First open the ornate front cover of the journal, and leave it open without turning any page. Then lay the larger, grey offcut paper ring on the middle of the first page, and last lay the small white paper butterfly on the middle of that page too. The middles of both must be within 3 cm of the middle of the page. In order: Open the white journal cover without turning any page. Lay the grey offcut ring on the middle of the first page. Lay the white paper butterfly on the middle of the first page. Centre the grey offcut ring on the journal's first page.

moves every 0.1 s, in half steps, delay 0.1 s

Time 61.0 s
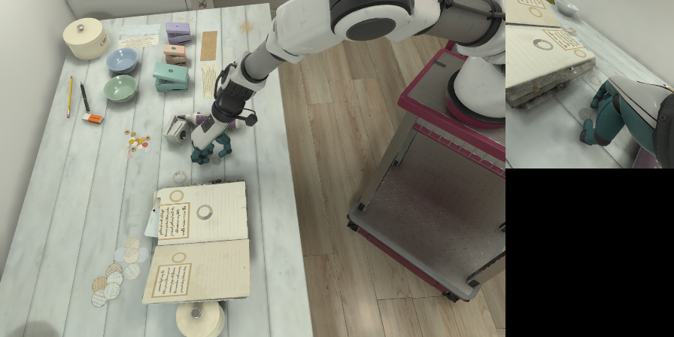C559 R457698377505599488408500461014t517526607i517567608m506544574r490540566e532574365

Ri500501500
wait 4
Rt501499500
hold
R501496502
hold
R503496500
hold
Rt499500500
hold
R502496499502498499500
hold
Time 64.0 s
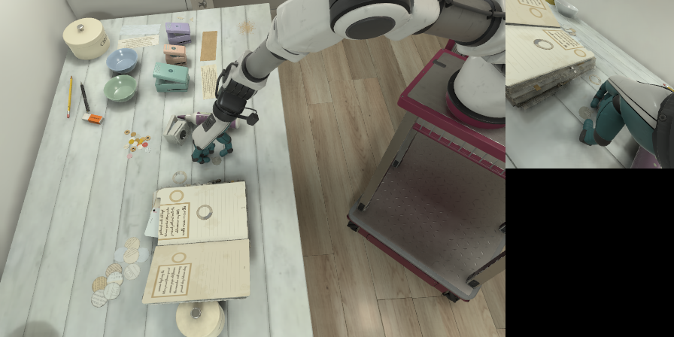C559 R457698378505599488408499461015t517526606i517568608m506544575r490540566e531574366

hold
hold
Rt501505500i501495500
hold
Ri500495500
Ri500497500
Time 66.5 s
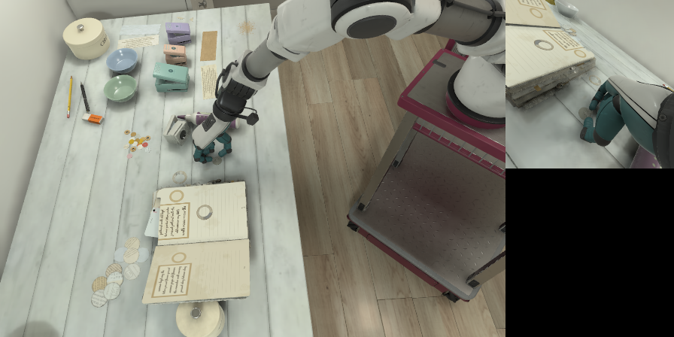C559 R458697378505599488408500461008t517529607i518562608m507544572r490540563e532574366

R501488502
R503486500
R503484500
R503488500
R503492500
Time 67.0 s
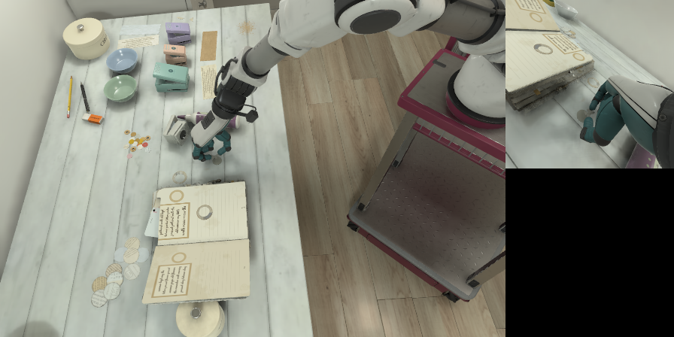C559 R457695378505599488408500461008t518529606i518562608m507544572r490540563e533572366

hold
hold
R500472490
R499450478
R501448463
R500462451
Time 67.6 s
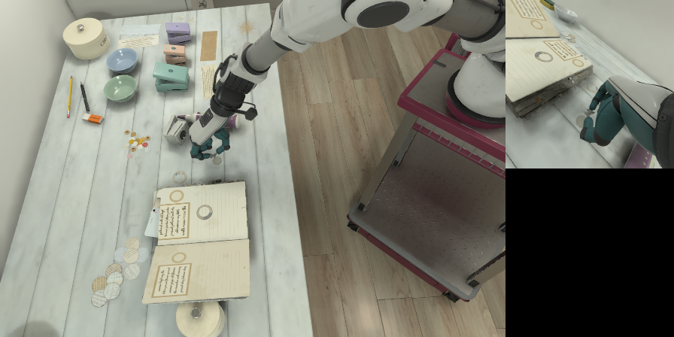C559 R457690375505599488408500461008t518529606i518562608m507544572r490540563e535568365

R498474435
R495482425
R497490416e516502457
R497494414e515506455
R499498415e513510459
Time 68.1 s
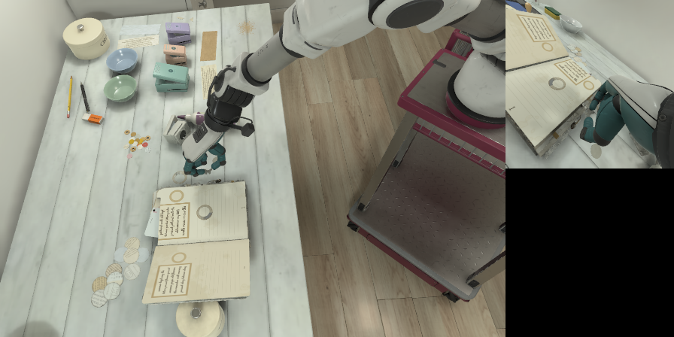C559 R456684358505599488408500461008t518529606i518562608m507544572r490540563e541564357

R498502421
R498506432
R498510445
R501512463
R500514480
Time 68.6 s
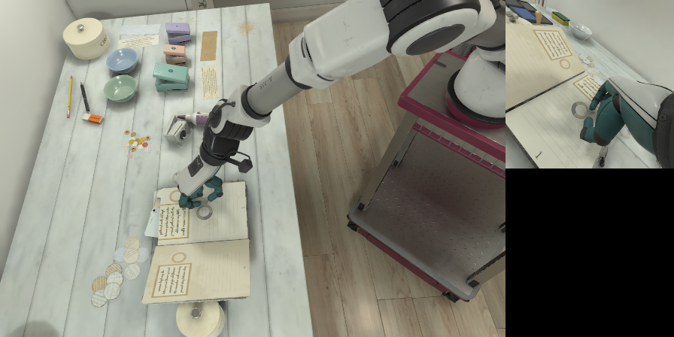C559 R455686338505599488408500461008t518529606i518562608m507544572r490540563e543567348

R501508492
hold
hold
hold
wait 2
R501494502
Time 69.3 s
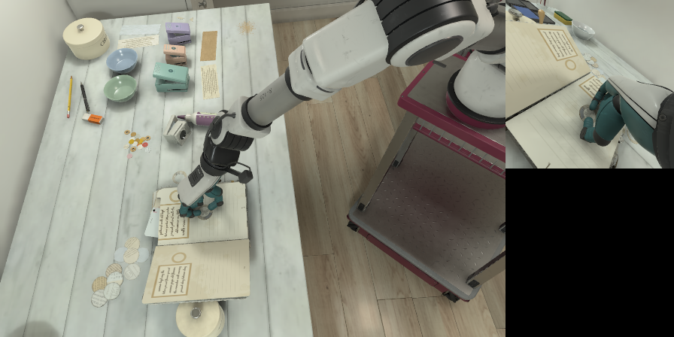C559 R455688335505599488408500461008t518529606i518562608m507544572r490540563e543569347

hold
R501496502
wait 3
R503498500
Ri500499500
Rt500499500i500501500
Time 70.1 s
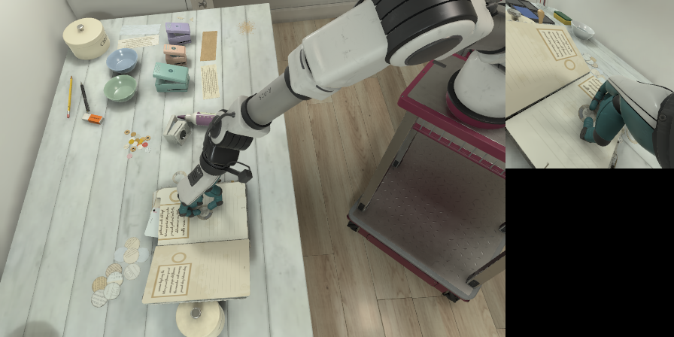C559 R455688336505599488408500461008t518529606i518562608m507544572r490540563e543569347

Rt500496501i500503500
Rt499495500i499505500
Rt500498500
Rt500499500
Ri500501500
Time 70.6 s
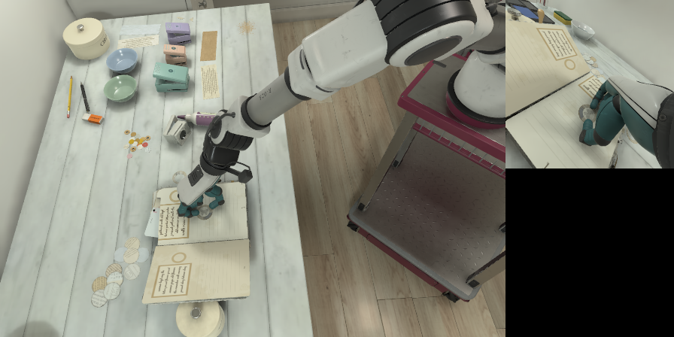C559 R455688336505599488408500461015t517525606i517566608m507544572r490540563e543569347

R502494499t500498500i500504500m500500501r500500501
R502488499i500505500r500500502
R503478500t499495500i499506500m500500502
R508454501t498492500i499509499r500500502
R518432502t499495500i499505500
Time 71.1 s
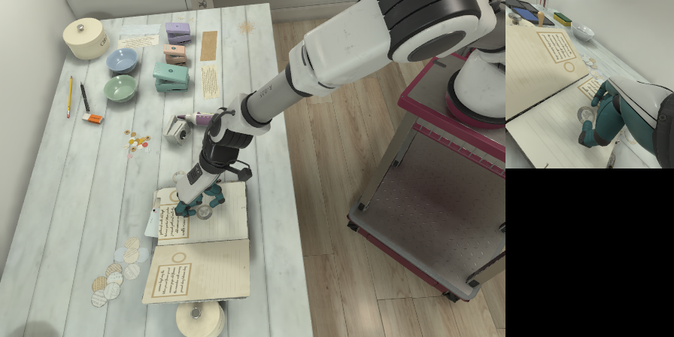C559 R455686336505599488408500461021t517522607i517572608m507544573r490540565e543568347

R536422502t498490508i498511509
R551424503t499494504i499505504m500500501e553438506
R563426502t499492510i499511513
R564434504t500491512i500508511
R544456503t500493511
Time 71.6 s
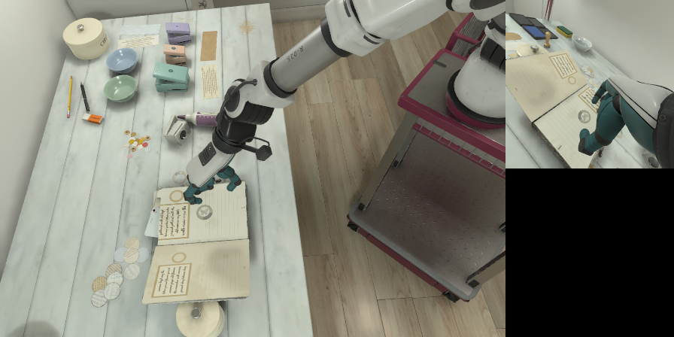C559 R466667336504599488408499461040t515510615i514587620m507544574r490540566e556552350

Rt501495506
Rt502499502
Rt501499500
hold
Rt498499500
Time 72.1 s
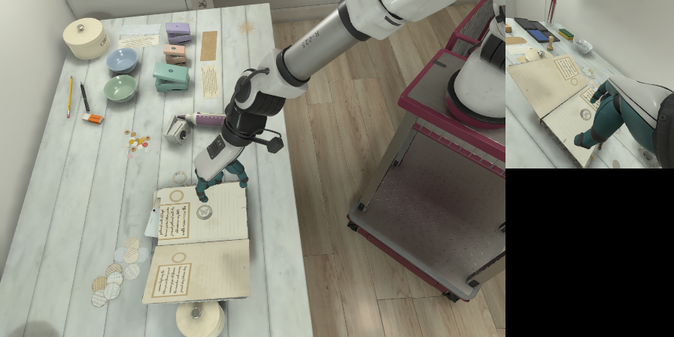C559 R470664337505599488408500461048t517504624i515590625m507544574r490540566e561547352

hold
R503496498
hold
hold
hold
hold
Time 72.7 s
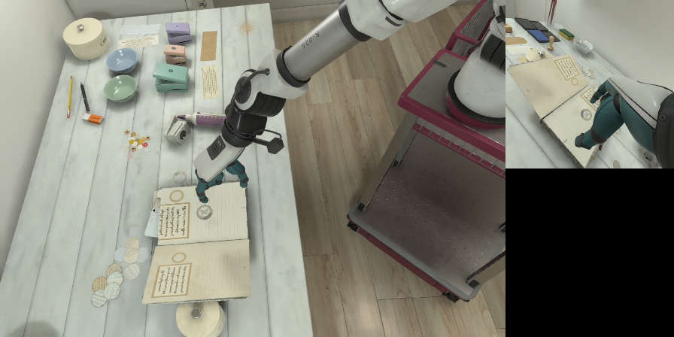C559 R470664336505599488408500461049t515503625i515590625m507544574r490540566e561547352

hold
hold
hold
hold
hold
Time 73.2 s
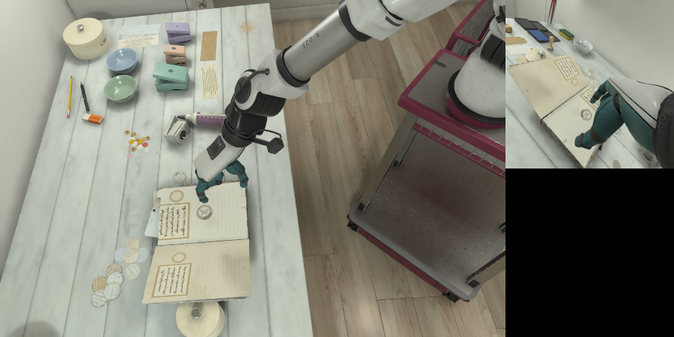C559 R470664336505599488408500461049t515503625i515590625m507544574r490540566e561547352

done
